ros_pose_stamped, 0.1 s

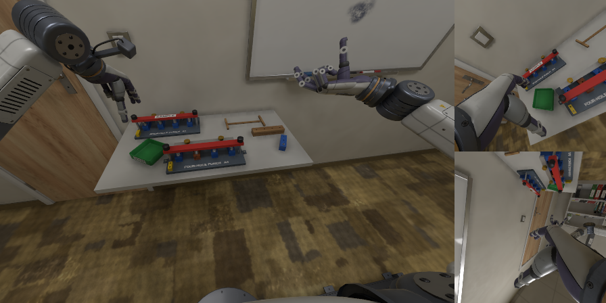R 574 -343 407, 66 35 66, 22 75 -62, 96, tips 15 -12 123, 23 106 124, 6 106 125, -10 40 66, -21 39 60. L 611 211 284, 0 0 -100, -100 0 0, 96, tips 15 12 123, 23 -106 124, 6 -106 125, -10 -40 66, -22 -39 60. Base. Head -9 44. Camera 131 -13 518, 72 -12 -69, -16 -99 0
right_pose: {position: {x: 0.5740, y: -0.3428, z: 0.4072}, orientation: {x: -0.272, y: 0.307, z: -0.221, w: 0.885}}
right_gripper: {position: 0.0960}
right_thumb: {thumb_x: 0.0151, thumb_y: -0.0123, thumb_z: 0.1230}
right_index: {index_x: 0.0232, index_y: 0.1055, index_z: 0.1243}
right_middle: {middle_x: 0.0059, middle_y: 0.1063, middle_z: 0.1253}
right_ring: {ring_x: -0.0097, ring_y: 0.0404, ring_z: 0.0664}
right_little: {little_x: -0.0213, little_y: 0.0388, little_z: 0.0596}
left_pose: {position: {x: 0.6109, y: 0.2105, z: 0.2841}, orientation: {x: -0.708, y: 0.707, z: 0.000, w: 0.000}}
left_gripper: {position: 0.0960}
left_thumb: {thumb_x: 0.0151, thumb_y: 0.0123, thumb_z: 0.1230}
left_index: {index_x: 0.0232, index_y: -0.1055, index_z: 0.1243}
left_middle: {middle_x: 0.0059, middle_y: -0.1062, middle_z: 0.1253}
left_ring: {ring_x: -0.0102, ring_y: -0.0399, ring_z: 0.0664}
left_little: {little_x: -0.0218, little_y: -0.0391, little_z: 0.0601}
base: {forward: 0.0000, left: 0.0000, turn_left: 0.000}
head: {pan: -0.160, tilt: 0.761}

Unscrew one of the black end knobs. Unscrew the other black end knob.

right_pose: {position: {x: 0.6045, y: -0.3393, z: 0.3996}, orientation: {x: -0.077, y: 0.478, z: -0.048, w: 0.874}}
right_thumb: {thumb_x: 0.0149, thumb_y: -0.0120, thumb_z: 0.1231}
right_index: {index_x: 0.0233, index_y: 0.1056, index_z: 0.1243}
right_middle: {middle_x: 0.0060, middle_y: 0.1063, middle_z: 0.1253}
right_ring: {ring_x: -0.0097, ring_y: 0.0405, ring_z: 0.0664}
right_little: {little_x: -0.0208, little_y: 0.0388, little_z: 0.0598}
left_pose: {position: {x: 0.6112, y: 0.2107, z: 0.2842}, orientation: {x: -0.707, y: 0.707, z: 0.000, w: 0.000}}
left_thumb: {thumb_x: 0.0151, thumb_y: 0.0120, thumb_z: 0.1231}
left_index: {index_x: 0.0233, index_y: -0.1056, index_z: 0.1243}
left_middle: {middle_x: 0.0060, middle_y: -0.1062, middle_z: 0.1253}
left_ring: {ring_x: -0.0103, ring_y: -0.0400, ring_z: 0.0664}
left_little: {little_x: -0.0215, little_y: -0.0391, little_z: 0.0599}
base: {forward: 0.0000, left: 0.0003, turn_left: 0.000}
